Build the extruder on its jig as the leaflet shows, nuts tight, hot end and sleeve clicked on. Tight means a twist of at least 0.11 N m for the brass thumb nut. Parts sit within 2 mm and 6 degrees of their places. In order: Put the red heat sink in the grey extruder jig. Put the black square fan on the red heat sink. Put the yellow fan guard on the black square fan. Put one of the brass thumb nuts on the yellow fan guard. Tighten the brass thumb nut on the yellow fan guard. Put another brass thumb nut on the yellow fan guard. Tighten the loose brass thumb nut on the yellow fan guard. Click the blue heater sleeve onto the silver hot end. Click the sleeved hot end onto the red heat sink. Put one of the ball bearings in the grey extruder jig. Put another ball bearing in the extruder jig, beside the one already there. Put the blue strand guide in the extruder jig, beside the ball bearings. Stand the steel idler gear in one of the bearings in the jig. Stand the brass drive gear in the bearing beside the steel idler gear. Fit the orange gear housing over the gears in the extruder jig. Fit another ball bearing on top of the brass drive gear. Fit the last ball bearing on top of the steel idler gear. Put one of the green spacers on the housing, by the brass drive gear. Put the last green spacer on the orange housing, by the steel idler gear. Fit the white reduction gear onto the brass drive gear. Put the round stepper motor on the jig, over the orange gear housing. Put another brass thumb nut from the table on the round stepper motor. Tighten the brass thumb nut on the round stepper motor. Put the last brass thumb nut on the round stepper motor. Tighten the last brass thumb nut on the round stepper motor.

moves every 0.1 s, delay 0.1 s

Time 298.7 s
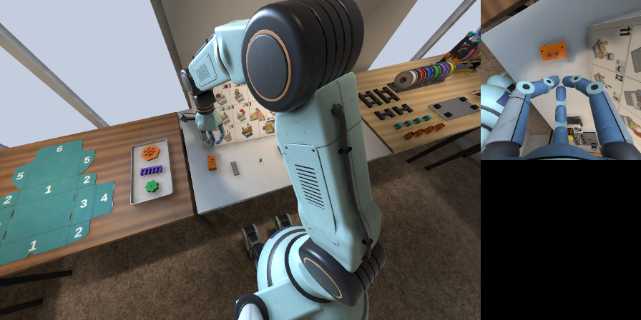C562 R475637343505599484554511584008t500488647i510506646m490506646e519528296 E483561

B501514500
B501511500
B501508500
B501505501
hold
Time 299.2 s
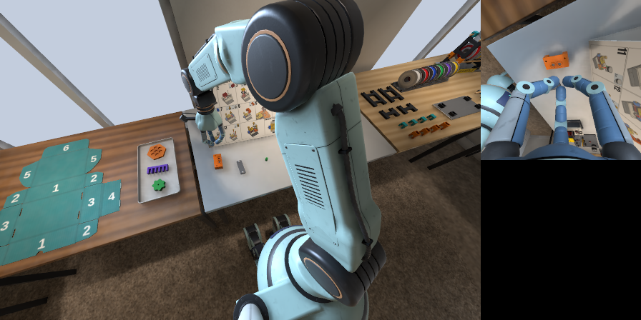C562 R475637343505599484554511584008t500488647i510506646m490506646e519528296 E483561

hold
hold
hold
hold
E493496
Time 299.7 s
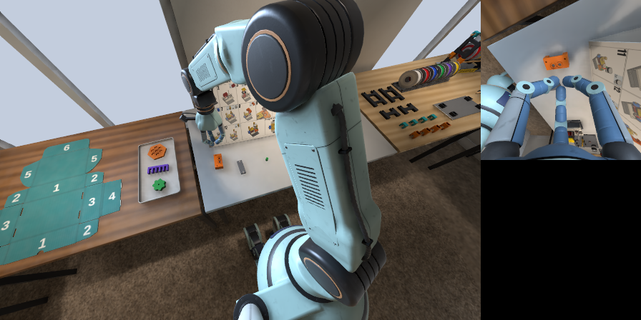C562 R475637343505599484554511584008t500488647i510506646m490506646e519528296 E483561

E473485
E447471
E430462
E434464
E456477
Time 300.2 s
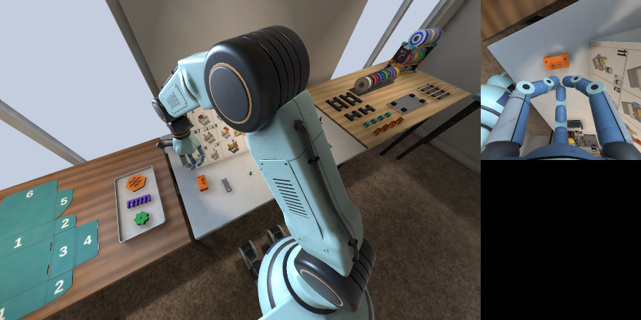C554 R448640331509599486531511594008t500488647i510506646m490506646e502531296 E468553

hold
hold
hold
hold
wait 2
R514501509500501500500t500495500i505502500m495503500
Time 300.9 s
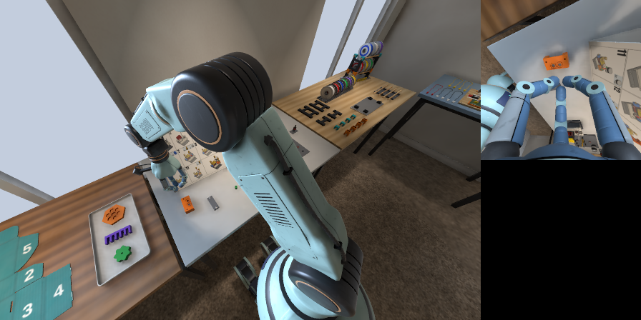C552 R441640326510599486524511596008t500488647i510506646m490506646e497532295 E464551

R529502519501502500500
R543503529501504501500i504502500
R552504535501505501500t500498500
R556505537502506501500
R557505538503507501500
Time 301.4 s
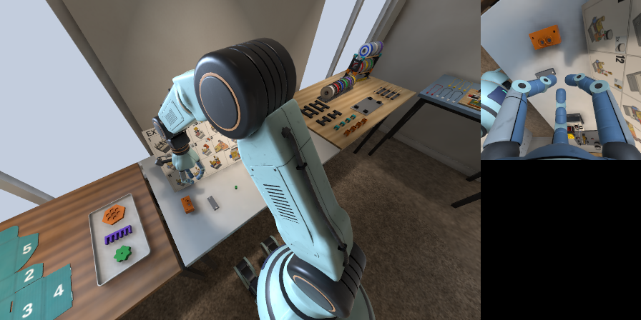C552 R461642340507599487530510595018t500483647i515508646m485509646e508527300 E464551

R558505538503507500500
R558505538503507500500
R557505538503508501500
R557505538503508501500
R559505539503508500500
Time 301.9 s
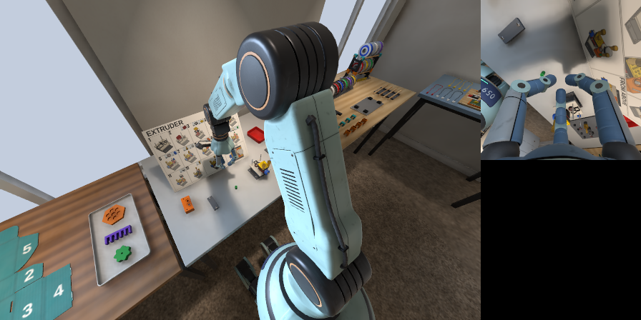C552 R492645360503600491543507590018t500483647i515508646m485509646e520526307 E464551

R558505539503509500500
R558506539503509500500
R557507538503508500500
R557512538503507500500
R555516537503507500500
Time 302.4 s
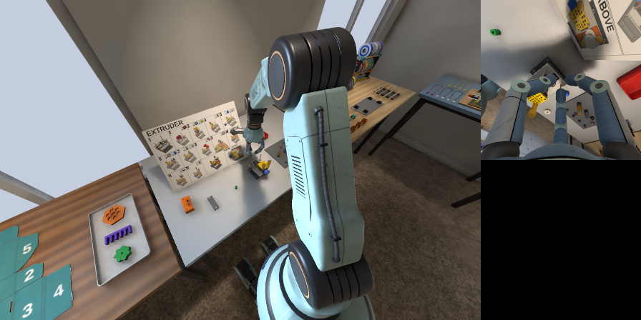C552 R523648381500600495557504582019t500483647i515508646m485509646e531532318 E464551

R556518538503507499500
R554518537503506499500
R551518535502505500500
R545517531502504500500
R532518522502503499500
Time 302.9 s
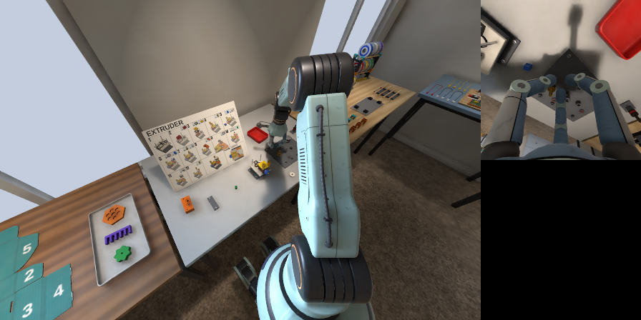C552 R552658401499600498566502575019t500483647i515508646m485509646e545546332 E464551

R520519514
R509512507501501500500
R502504502
hold
R499500500
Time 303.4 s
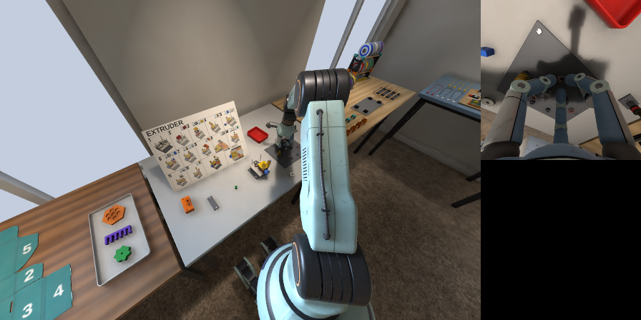C552 R560664406499600500568500573019t500483647i515508646m485509646e548551336 E464551

hold
hold
R502508501
R503514501500500499500t500505500i496498500m504498500
R502511501
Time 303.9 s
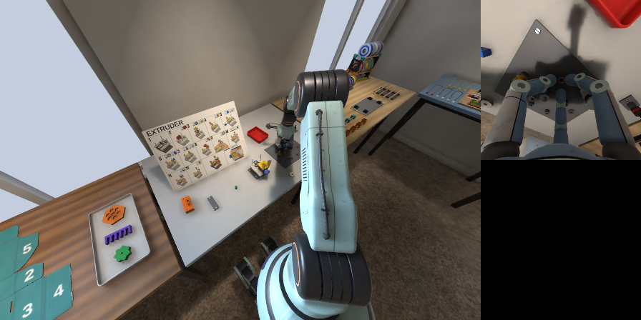C552 R561667406500600500568500574017t500484647i514508646m485509646e548553337 E464551

Rt500505500i496498500m504498500
Rt500505500i496498500m504497500
Rt500505500i496498500m504497500
Ri498499500m502499500
Rt500503498i496498497m504498497
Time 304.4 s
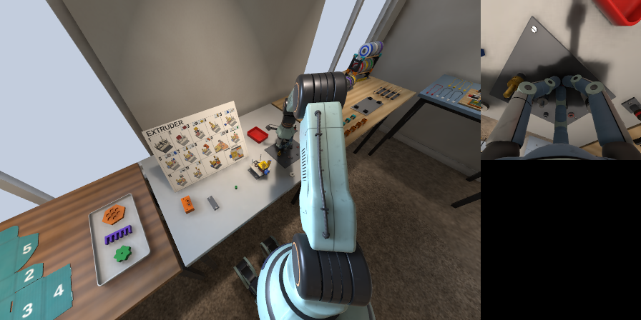C552 R561668406500600500568500574006t500491647i510506647m490506647e548553337 E464551

Rt500507496i492495495m509495495
Rt500506497i492496496
Rm507496497
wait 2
R498485497
R493470492499499500500
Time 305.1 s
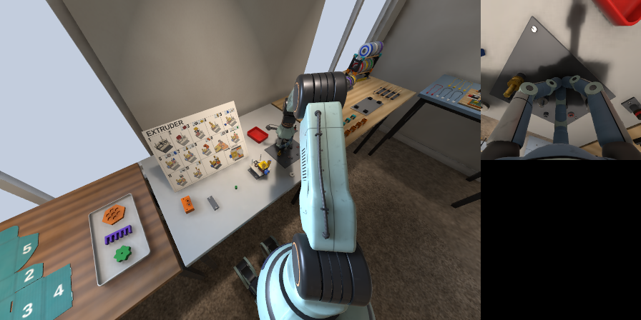C552 R561667406500600500568500574001t500493646i508505646m492505646e548551336 E464551

R480463480498497499500
R466465466496495498500
R458469458494494497500
R455473455493493497500
R453475454493492496500
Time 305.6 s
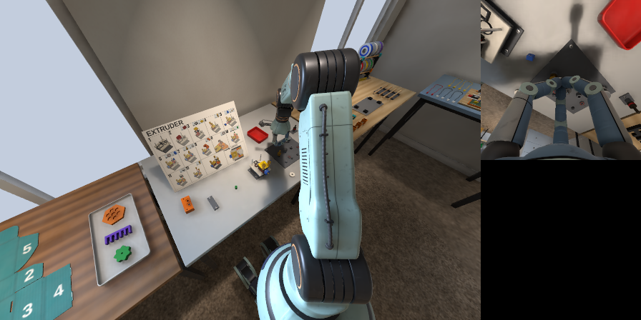C552 R546649391504600494562502579001t500493646i508505646m492505646e537534321 E464551

R455479455493493496500
R463497462494495497500
R472516472496496499500
R484527485
R495528496499499500500
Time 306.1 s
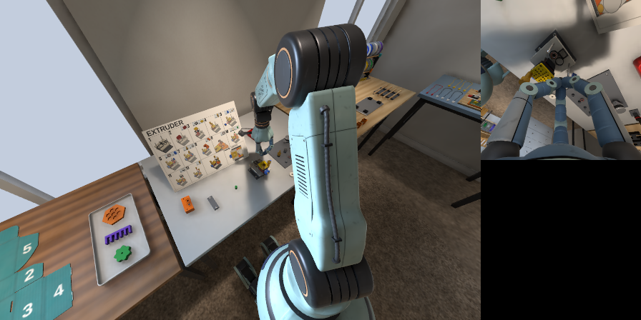C552 R526647371510599487553506584001t500493646i508505646m492505646e529529314 E464551

R500518500499500500500
R500507500
hold
hold
R500507500
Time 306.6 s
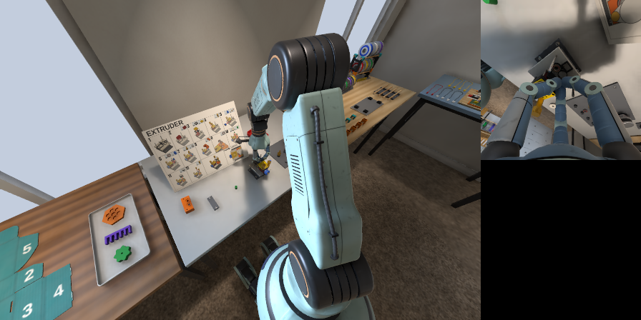C552 R526654371510598486553506584001t500493646i508505646m492505646e528532317 E464551

R501514500500501500500
R501512500
R500507500
R499503501
R498501502
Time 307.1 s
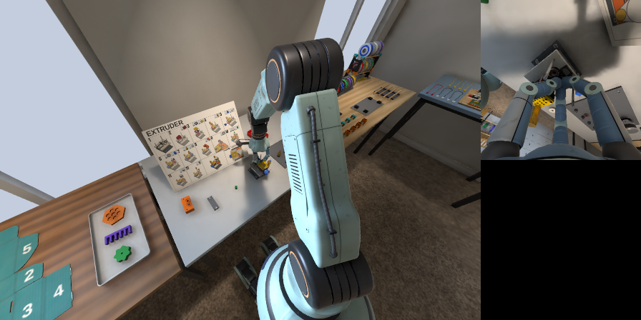C552 R526658371510598486554507584001t500493646i508505646m491505646e528534319 E464551

hold
R499501501
hold
hold
Rt500504497i495497497m507497496
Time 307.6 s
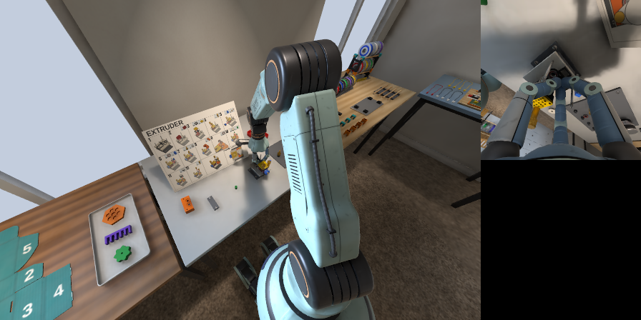C552 R526658371510598486554507584001t500493646i507504646m491505647e528534320 E464551

Rt500501499i498499499m504498498
R500501500t500497500i502501500m500500499
Rt500496501i503502501m499501500
R500499500i504502502
R499495501i504502502
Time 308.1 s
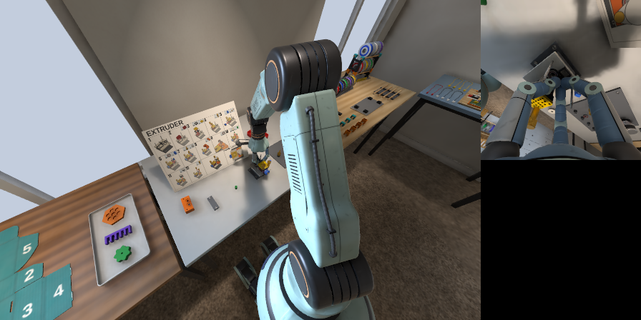C552 R526659371510598486554506584003t500490646i507504645m491505646e528534319 E464551

R499489502i504502502
R498484503i501501501
R498485503i500499500
Ri499499500
hold
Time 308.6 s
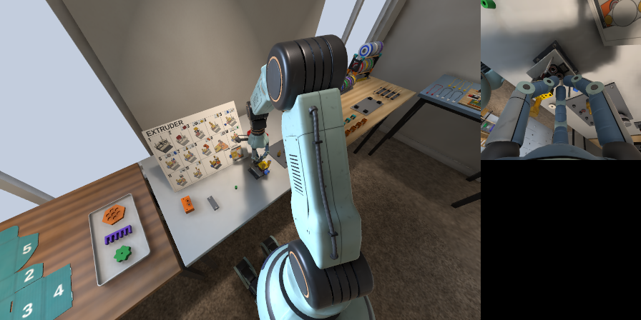C552 R525652372510598486554506584008t500488647i511506647m490505647e528532317 E464551

R500500500
hold
R500492500500501501500t500489500i510506500m490506500
R501479500500502501500
R507476502499512503500
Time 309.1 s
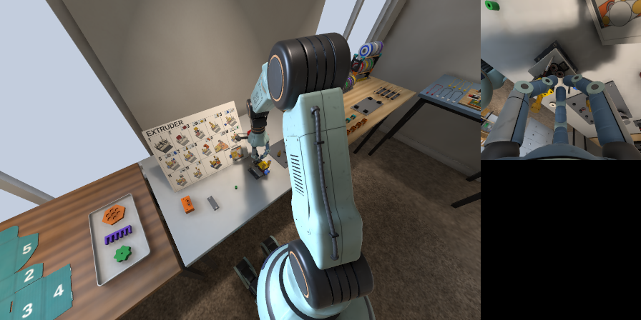C552 R525648372509599486555507583022t500480647i516509647m484509647e529530315 E464551

R517486505496529508500
R522498507494542513500
R522505507495547516500
R521510505498549516500
R520515503501549516500
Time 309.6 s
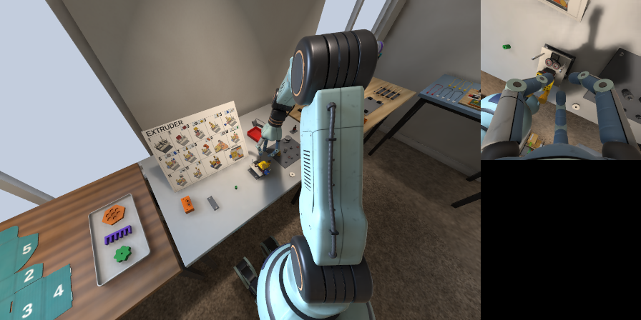C552 R534647375474595485593529524030t500477647i520511647m480511647e541531318 E464551

R520520503504548515500
R520525504507546514500
R518529504507538511500
R513528502505524506500
R507521501503513502500
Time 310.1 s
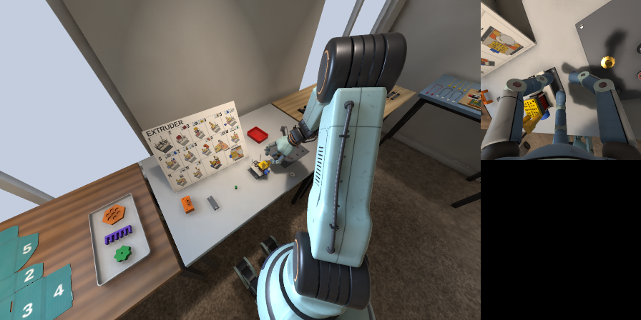C552 R543660378455587521578550462030t500477647i520511647m480511647e551533321 E464551

R502510500
R500502500
R499500500
R499500500500500500500
hold
R499503501
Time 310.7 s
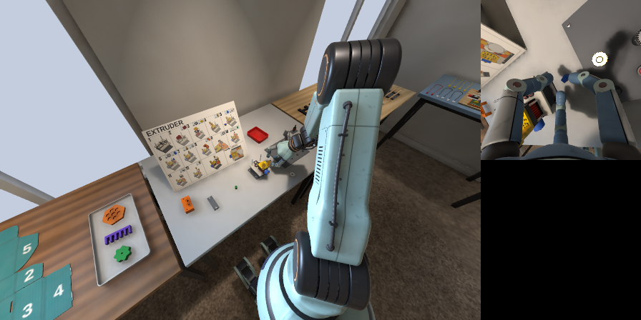C552 R544662378456586524576550459030t500477647i520511647m480511647e552534322 E464551

R497508504
R496511505
R495511504
R497507502500499500500
hold
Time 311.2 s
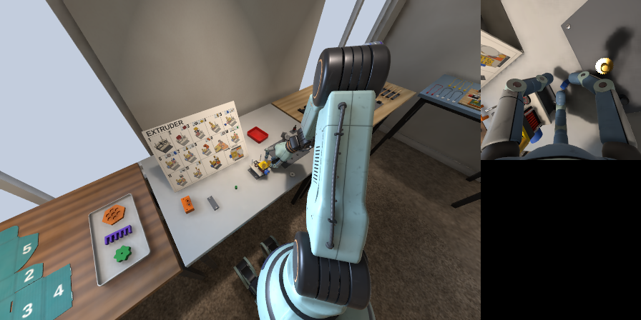C552 R542667380455586524576550460030t500477647i520511647m480511647e552537325 E464551

R500500500500500500500
Rt500506500i494497500m505497500
Rm509495500
Rt500506500m505497500
Rt500506499i494497499m505497499
Rt500504498i495497497m503498498
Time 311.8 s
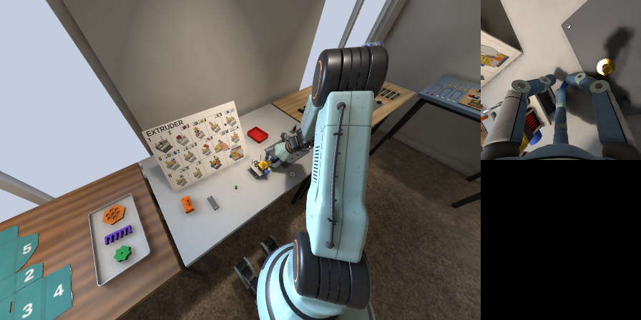C552 R542667380455586524576550460017t500484647i515509647m486508647e551537325 E464551

Rt500505497i492495495m507496496
Rt500504497i491495495m508496495
Ri492497496m508497496
hold
Rt500501500
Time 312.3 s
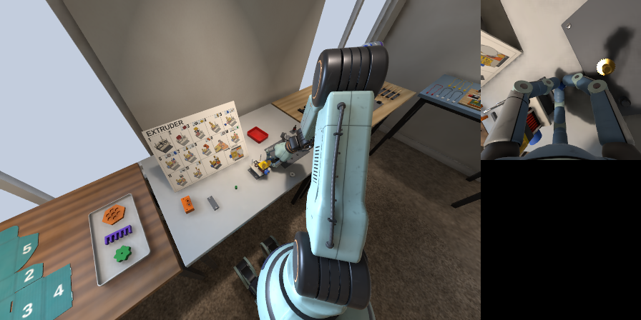C552 R542667380455586524576550460009t500490644i513505645m487504645e551537325 E464551

hold
R500498500
R499484500500498500500
R497468499500493500500
R493459498501477501500
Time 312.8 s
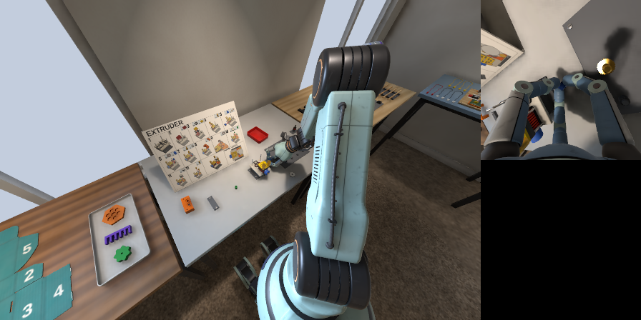C552 R541662380455586522577550462009t500490644i513505645m487504645e550533321 E464551

R488459497502461501500
R487465498502450502500
R487474498501446502500
R487481498500445503500
R486485498500445504500
